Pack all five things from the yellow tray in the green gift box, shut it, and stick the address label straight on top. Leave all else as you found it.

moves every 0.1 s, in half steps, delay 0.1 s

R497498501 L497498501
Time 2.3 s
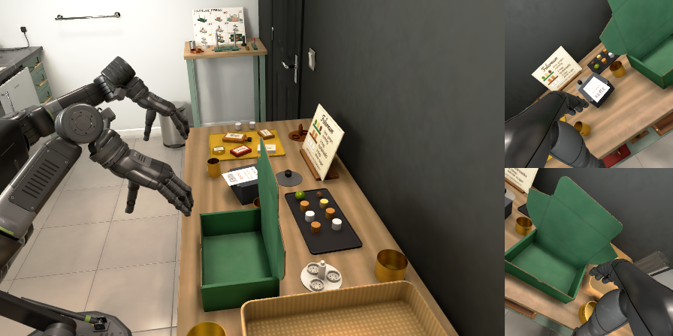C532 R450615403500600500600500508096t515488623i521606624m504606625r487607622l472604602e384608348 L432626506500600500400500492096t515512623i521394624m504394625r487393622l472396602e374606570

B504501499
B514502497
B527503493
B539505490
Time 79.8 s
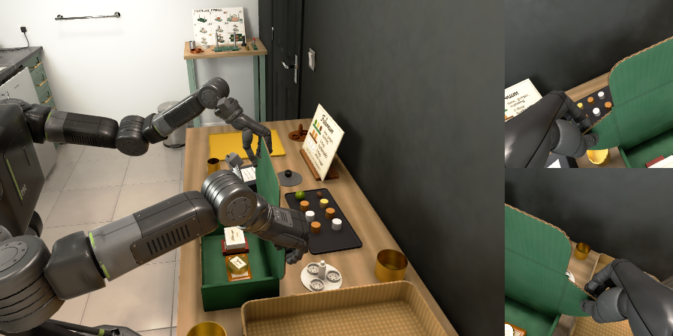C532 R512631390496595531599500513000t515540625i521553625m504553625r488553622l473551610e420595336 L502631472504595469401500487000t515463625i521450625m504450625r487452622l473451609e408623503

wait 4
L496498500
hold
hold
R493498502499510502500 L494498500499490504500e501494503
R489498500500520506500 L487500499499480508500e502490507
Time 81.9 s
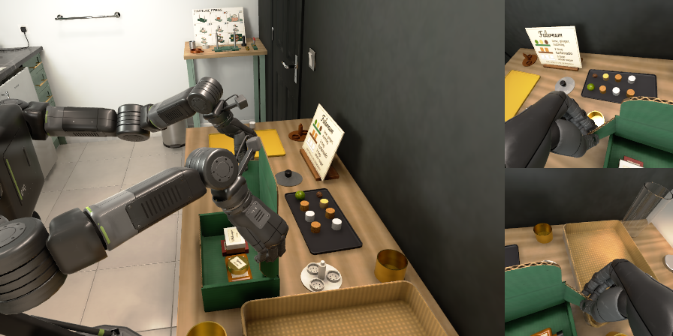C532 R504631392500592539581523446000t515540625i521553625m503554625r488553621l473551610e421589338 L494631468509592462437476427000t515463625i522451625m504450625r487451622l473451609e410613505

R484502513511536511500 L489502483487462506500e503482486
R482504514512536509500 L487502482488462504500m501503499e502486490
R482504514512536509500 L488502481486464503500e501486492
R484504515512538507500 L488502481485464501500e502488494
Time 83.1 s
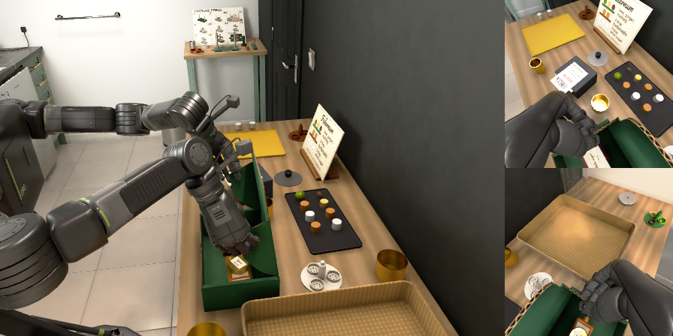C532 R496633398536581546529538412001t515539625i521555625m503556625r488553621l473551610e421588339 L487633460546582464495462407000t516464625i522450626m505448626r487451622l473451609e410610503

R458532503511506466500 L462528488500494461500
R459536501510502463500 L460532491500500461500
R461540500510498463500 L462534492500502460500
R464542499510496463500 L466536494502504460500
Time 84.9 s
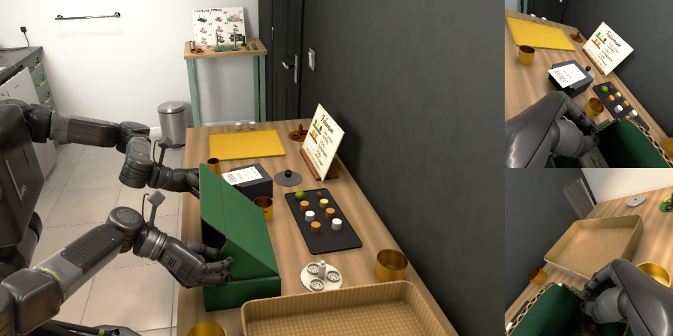C532 R482646396571547552549521415001t515540625i521555625m504556625r488553621l473551610e409603323 L473647458582548468476479405001t516464625i522449626m504448626r487451622l473451609e402633520

L492496503t500501500i500498501m500498500r500498500l500498500e489524502
L492498503t500500499i500497501m500497500r500497500l500497500e491520501
L491498501t500501499i500496501m500497500r500497500l500496500e491522496
L477498500t500506499i499493499m500491500r501492500l499489500e489528496
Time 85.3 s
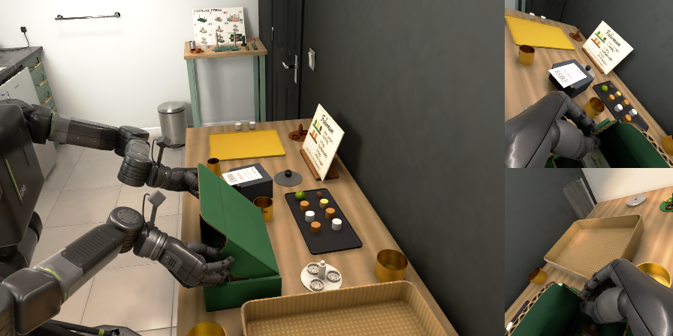C532 R482646396571547552549521415000t515540625i521555625m504556625r488553622l473551610e409603323 L472647459581548467474478406006t515468625i522448626m504446626r487449622l473449609e400638520

L460500498t500513499i500480498m500487499r500488500l500483500
L455500496501502498500t500511500i499481498m500487499r500484500l500487500
L456498496502504501500t500505500i500488499r500488500l500492500
Rt500521492r501495497 L457492501509510505500t500498500i500498500l500494500
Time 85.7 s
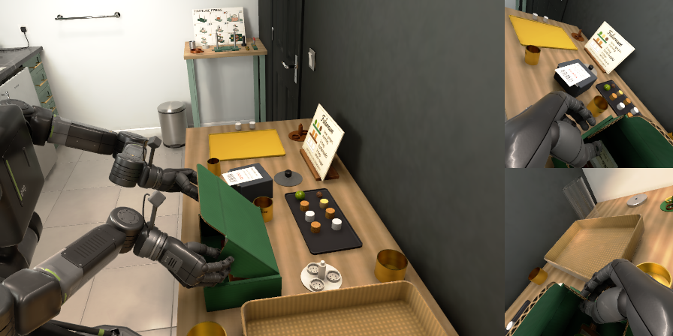C532 R482647396571547553549521415000t515540625i521555625m504556625r488553622l473551610e409603323 L466647458581547466473478406030t515478624i521432625m504434625r487437622l473434609e397642520

L457478505514518509500
L455454513517526513500i500502501e504462534
L452432518518530515500e506448541
Ri499491497r500497498 L453410527518532515500e509426548
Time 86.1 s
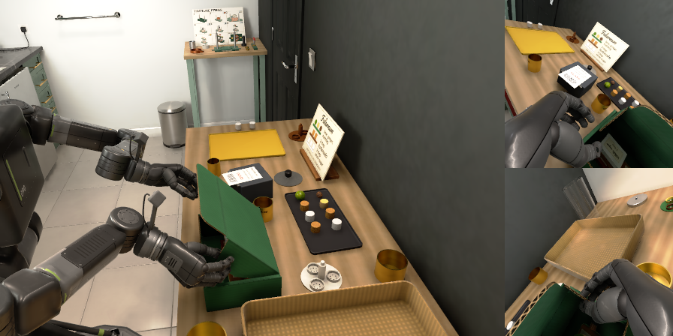C532 R482647396571547553549521415001t515540625i521555625m504556625r488553621l473551610e409603323 L457643458574555461464484408031t515476624i521430625m504430625r487430622l473428609e397640525

L458398531518534515500e508416552
L468392535519536512500e503402555
L475394531521536506500e492382561
L485404528523534502500e480376563
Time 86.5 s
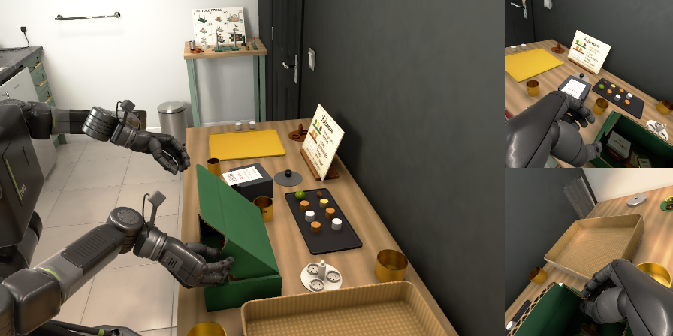C532 R482647396571547553549521415001t515540625i521555625m504556626r487553620l473551610e409603323 L448625463558567454445491417030t515476624i521431626m504430625r487430622l473428609e398624535

L491418524524532498500e473394554
L499438521524530492500
L503454514524530488500
Rm501491496r501497499 L510466508525528484500
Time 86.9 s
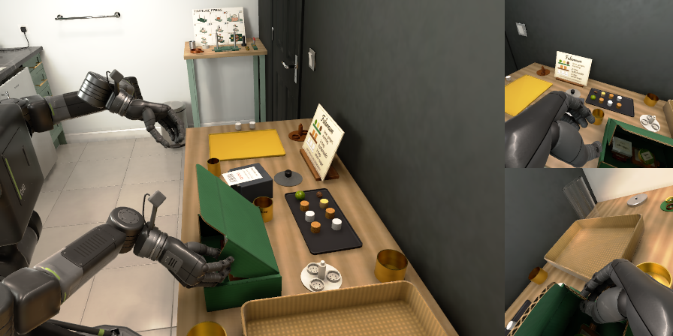C532 R482647396571547553549521415000t515540625i521555625m504556626r487553620l473551610e409602323 L446608468549574453427505431030t515476624i521431626m504430625r487430622l473428609e394603546

L512476502526528482500
L516484497525526480500
L516490491523524479500
L518494486524522477500
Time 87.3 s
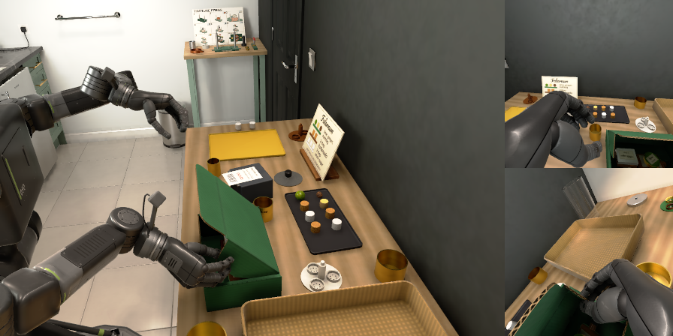C532 R482647396571547553549521415000t515540625i521555625m505556626r488554621l473551610e409602323 L449603469549576457417525449030t515476624i521431626m504430625r487430622l473428609e390601549

L519500479524522475500
L521506467526520476500
L523510455528516476500e523496474
L524512436531510480500e541486449
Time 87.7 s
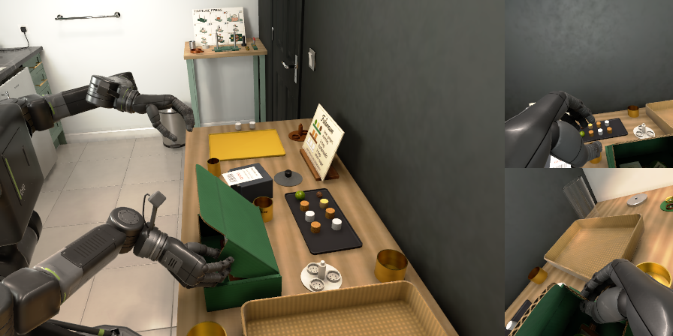C532 R482647396571547553549521415000t515540625i521555625m505556626r488554621l473551610e409602323 L453603464555575463417546468030t515476624i521431626m504430625r487430622l473428609e391602549

L523516421535504481500e554482424
L522518403535496486500e566474388
L521520395536490490500e565468368
L518518389536484496500e557464350
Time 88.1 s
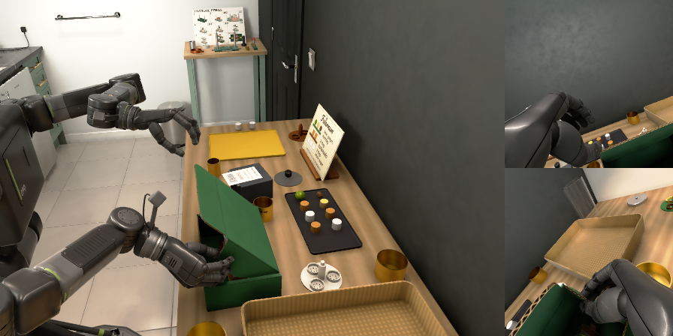C532 R482647396571547553549521416000t515540625i521555625m505556626r488554621l473551610e409603323 L459607450563574478423561484030t515476624i521431626m504430625r487430622l473428609e401598534

L514518394532480499500e542470345
L511514414525482501500e524478368
L510514440519486501500e512488402
L517522472510492502500
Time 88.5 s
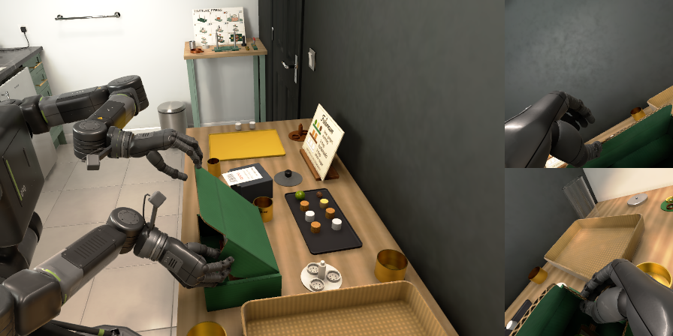C532 R482647396571547553549521416000t515540625i521554625m505556626r488554621l473551610e409603323 L462611429565576503425565489030t515476624i521431626m504430625r487430622l473428609e410592505

L524528494
L528532506
Rt502521492m500490496r500497499 L525530507e503526497
L516518504e503524499
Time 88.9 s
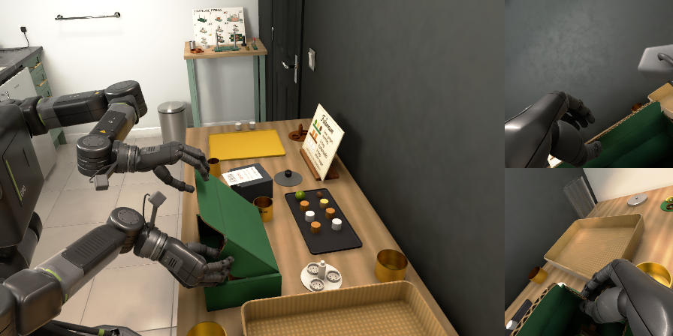C532 R482647396571547553549521416000t515540625i521555625m505556626r488554621l473551610e409603324 L467616426565576509425565490030t515476624i521431626m504430625r487430622l473428609e410594499

hold
L497498501
hold
hold
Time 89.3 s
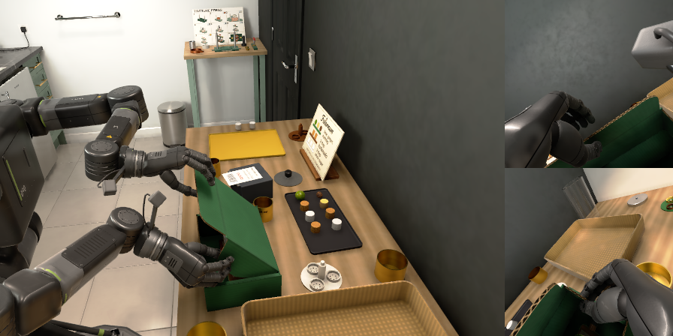C532 R482647396571547553549521416000t515540625i521554625m505555626r488554621l473551610e409603323 L469619426565576509425565490030t515476624i521431626m504430625r487430622l473428609e411597499

hold
hold
L499498504
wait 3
R497498501t501511497i499496499m500495498r500499499 L497498501500498500500t500495500i500506500m500505500r500506500l500505500
Rt500501500i500499500m500499500r500499500 L496498500500496500500
R496498499t500499500i500501500m500501500r500501500l500501500 L494498500500494500500i500507500m500505500r500506500l500505500
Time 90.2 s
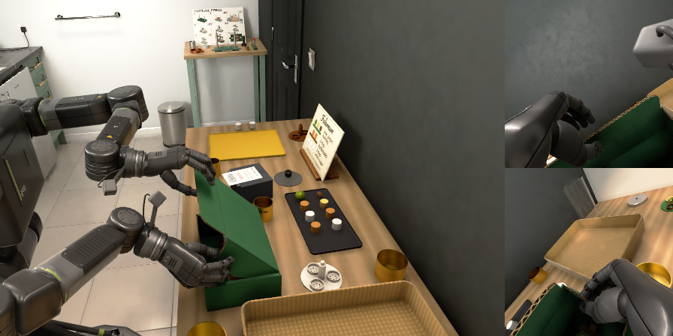C532 R482647396571547553549521416001t515539625i521555625m505555626r488554621l473551610e409603323 L469619426565576509425565489028t515475624i521432626m504431625r487431622l472429610e411597499

R494498498t500499500i500502500m500502500r500502500l500502500 L493498502500494500500t499496500i500507500m500505500r500506500l500506500
R494498500t500499499i500502499m500503499r500503500l500503500 L493498502500494500500t499496500i500507500m500505500r500506500l500506500
R491498501t500498500i500503500m500503500r500503500l500504500 L493496502500494500500t500496500i500507499m500505500r500506500l500506500
R477498498t500492499i500508500m500508500r500508500l500510500 Lt500496500i500502499m500505500r500506500l500506500
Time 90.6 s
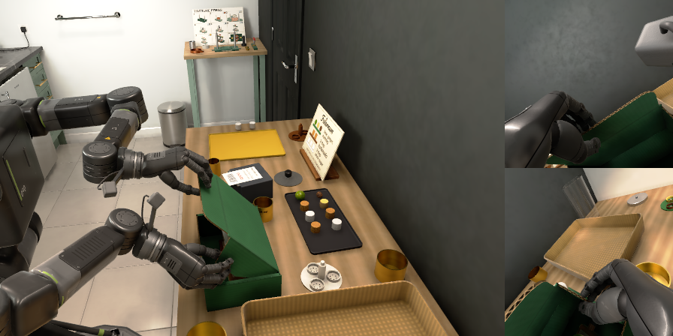C532 R482647396570547554550521416005t515537625i521557625m505558626r487556621l473552610e408603323 L469619426564576512425565486015t515469624i521441626m504438625r487440622l472437610e411597497

R465498495m500506500l500513500 Lt500496500m500505500r500506500l500506500
R465498491497496501500i500505500l500510500 Lt500496500m500505500r500502499l500506500
R475496488496490505500l500506500 Lt500495500m500505500l500505500
R485494484493482508500m499500500r500501501 Lt500495500m500501499
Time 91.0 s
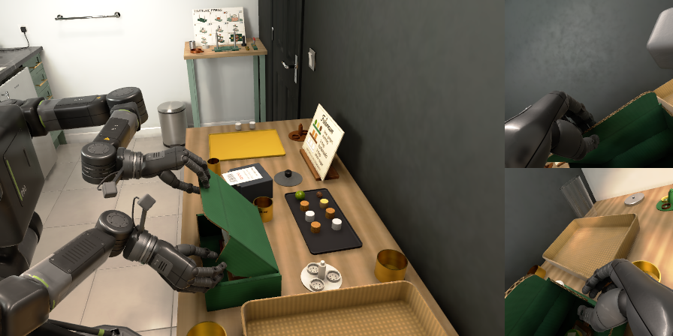C532 R476647395569547554551521416019t515530624i521564625m505564626r487564621l473565610e405604320 L468619426564576513425565485006t515465624i521443625m504444626r487444623l472444610e411597496

R489490479490476509500 L497500501501500498500t500495500m500500499
R494484476487472512500 L496500500500500494500t500495500
R500476477485470511500 L493500502502500488500t501490496i499505498m500505498r501501500l501501499
R510468480483470511500 L493502502504500484500t502480491i499511496m500508497r501502499l501502499
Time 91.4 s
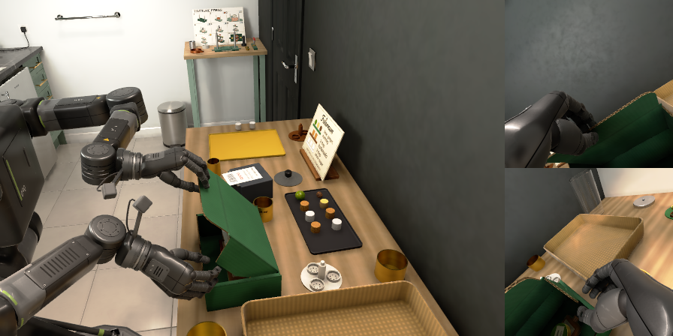C532 R474646391557556560561520423020t515529624i521564625m504565625r487565622l473567610e394603314 L468619426565575513426566486002t515460625i521443625m504444625r487444621l472446610e411597496

R522460483479468509500 L495504502503500480500t504472485i499515494m500511496r501505498l501503499e501516492
R536444490477468509500 L493504502503500480500i499513495e502532490
R552432498474468505500 L493504502503500480500e501540496
R569424509474468501500 L493504502503500480500m501510495e501544492
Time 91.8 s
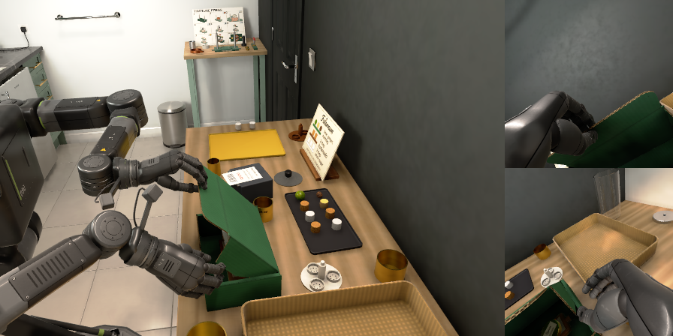C532 R477639387540567563575516436020t515529624i521564625m504565625r487565622l473567610e390602312 L468619426574566515435575488000t515458624i521446624m503446626r488445621l472447609e411600496

R578426519475468499500 L493504502502500477500e500542496
R579436528475468499500 L493504502502500477500e498544493
R573452534475468497500 L493506502502498477500e497544492
R559472537478466496500 L493506502501498479500e497544492
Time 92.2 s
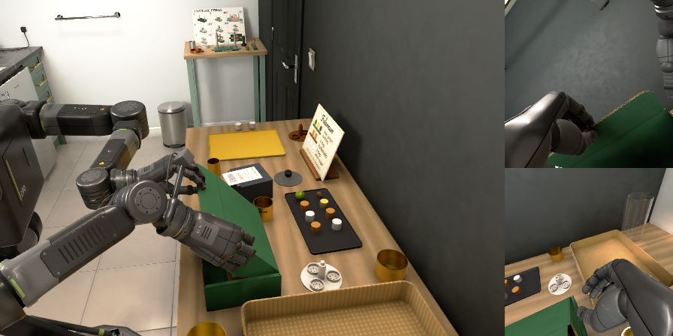C532 R492626389525578558588507452020t515529624i521564625m504565625r487565622l473567610e402595319 L467620426582554516447584491000t515458623i520446625m503446626r488445621l472447609e411609496

R547490539478466496500e546474543 L491506501501500479500e495542496
R539508545477464498500 L491506501502500477500e494542498
R533516549479466499500 L493506502502500477500e493542497
R526530555478466500500 L493508502501500479500e492542493
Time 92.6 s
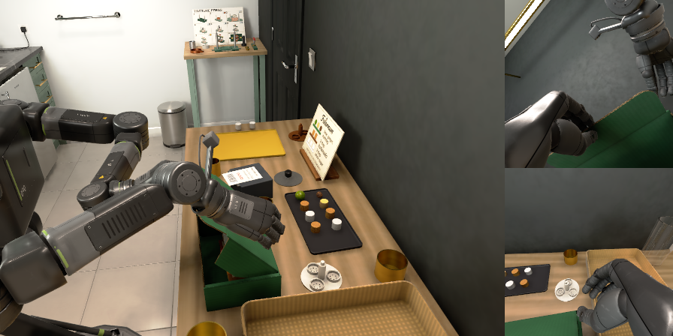C532 R503623397514586550597500474020t515529624i521564625m504565625r487565622l473567610e412589328 L466621426589541518459591493000t515458623i520445625m503446626r488444622l472446610e410617495

R522536560478466500500 L491508501501500481500t503474487l500504499e494532493
R519540567478466500500 L491508501500500483500e494526493
R519544574478466502500 L489510500501500485500e494526493
R517548579475468503500 L487512499501500487500e492528493
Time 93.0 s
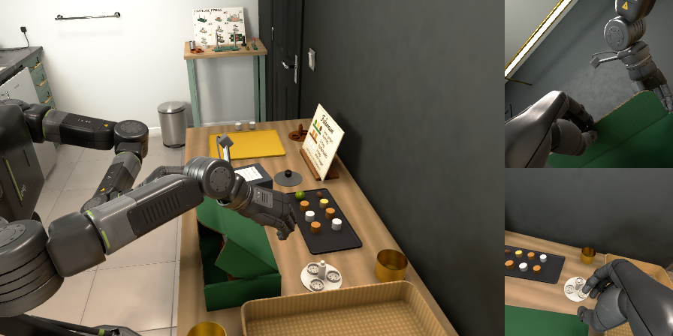C532 R508631408502592538600499498020t515529624i521564625m504565625r487565622l473567610e422589339 L465622425594529518471596496000t515458623i520445625m503446626r488444622l472446610e409623495

R516552581475468503500 L483516500499500487500e490532492
R514556582473468503500 L481522499499500485500e487542489
R513560580474470501500 L479528499500498483500e484548492
R510564576474470501500 L481528499500498483500e484546492
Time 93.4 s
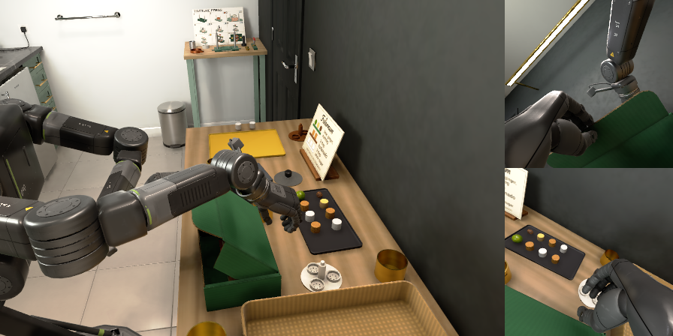C532 R511642423492597521598503521020t515529624i521564625m504565625r487565622l473567610e432590356 L462625425596521519480598497000t515458623i520445625m503446626r487444622l472446610e407629494

R509568567475470499500 L485524501499500485500e486536492
R505568553478472496500 L491518501501500487500t503475488m501511494l500504499e487530495
R502562535483476494500 L495512502501500487500e489526496
R492548516489484494500 L497510503501500485500e491522496
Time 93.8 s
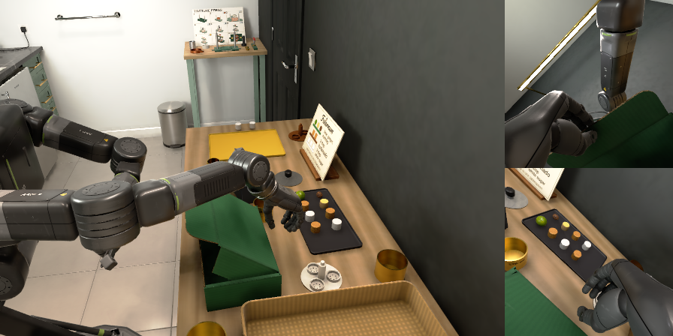C532 R513656436490599502591509540020t515529624i521564625m504565625r487565622l473567610e438596373 L459630424598511519489599499000t515458623i520445625m503446626r487444622l472446610e404637493

R483530504495492496500 L499508502500500483500e491520496
R485512499 L503506503501500481500e491520496
L507504505501500479500
L509504505501500479500e491516495
